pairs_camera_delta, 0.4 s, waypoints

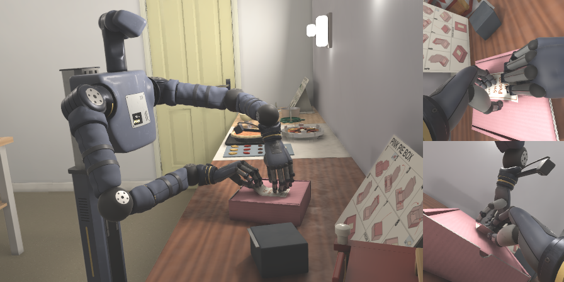R 146 140 1268, 80 58 -15, 51 -79 -33, 2, tips 15 39 125, 22 57 125, 4 56 125, -12 54 121, -28 54 110. L 199 138 1263, 9 90 43, -14 -41 90, 45, tips 15 -16 125, 21 -74 125, 4 -77 126, -12 -78 122, -28 -80 109. Base. Camera 1298, -7 -98 -21

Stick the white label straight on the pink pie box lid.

R: position x=+1 y=+0 z=-1 rotation rx=+0.1 ry=+0.0 rz=+0.0 grip=+18 thumb thumb_x=-1 thumb_y=-12 thumb_z=-1 index index_x=-1 index_y=+6 index_z=+0 middle middle_x=+0 middle_y=+7 middle_z=+0 ring ring_x=+0 ring_y=+9 ring_z=+1 little little_x=+0 little_y=+11 little_z=+0 | L: position x=+1 y=+9 z=+5 rotation rx=+1.3 ry=-0.1 rz=+0.1 grip=+9 thumb thumb_x=+0 thumb_y=+0 thumb_z=-1 index index_x=+1 index_y=-18 index_z=+1 middle middle_x=+0 middle_y=+0 middle_z=+0 ring ring_x=+0 ring_y=+0 ring_z=+0 little little_x=+0 little_y=+0 little_z=+0 | base forward=+0 left=+0 turn_left=+0.0
